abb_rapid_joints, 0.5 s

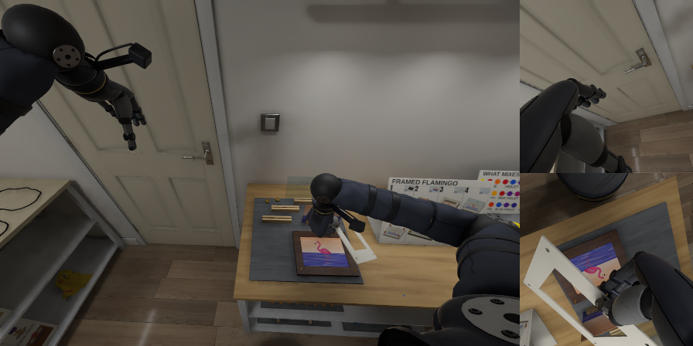R joints 41 60 -55 121 55 -102 -51, 401 -354 271, 16 -76 -64, -13 62 -77, 0, tips 17 41 124, 22 54 126, 4 52 125, -12 48 121, -27 48 109. L joints 94 32 -64 92 63 -97 51, 609 143 580, 0 0 -100, -100 0 0, 96, tips 15 12 123, 21 -106 124, 4 -106 125, -13 -107 122, -28 -104 102. Torso joints 896. Base. Camera 131 -24 815, 72 -21 -66, -28 -96 0
T_ROB_R: MoveAbsJ [40.8,60.3,-55.1,120.7,55.4,-101.5,-50.6], vmax, fine, tool0;
T_ROB_R: g_MoveTo 0.0;
T_ROB_R: Set_thumb [16.6,41.1,123.5];
T_ROB_R: Set_index [21.5,53.9,126.3];
T_ROB_R: Set_middle [4.4,51.6,124.8];
T_ROB_R: Set_ring [-11.9,47.9,121.1];
T_ROB_R: Set_little [-26.6,47.9,109.1];
T_ROB_L: MoveAbsJ [94.5,32.5,-64.0,91.6,63.0,-97.1,51.2], vmax, fine, tool0;
T_ROB_L: g_MoveTo 96.0;
T_ROB_L: Set_thumb [15.1,12.0,123.1];
T_ROB_L: Set_index [21.1,-105.7,124.2];
T_ROB_L: Set_middle [4.0,-106.2,125.3];
T_ROB_L: Set_ring [-12.5,-106.9,121.5];
T_ROB_L: Set_little [-28.1,-104.4,102.2];
Set_torso [896.0];
Set_base [0.0,0.0,0.0];

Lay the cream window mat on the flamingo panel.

T_ROB_R: MoveAbsJ [30.1,66.8,-69.5,131.1,26.4,-88.5,-64.5], vmax, fine, tool0;
T_ROB_R: Set_thumb [13.2,67.6,110.1];
T_ROB_R: Set_index [19.0,32.3,116.3];
T_ROB_R: Set_middle [4.7,46.5,121.9];
T_ROB_R: Set_ring [-11.3,43.7,119.0];
Set_base [-0.1,0.0,0.0];
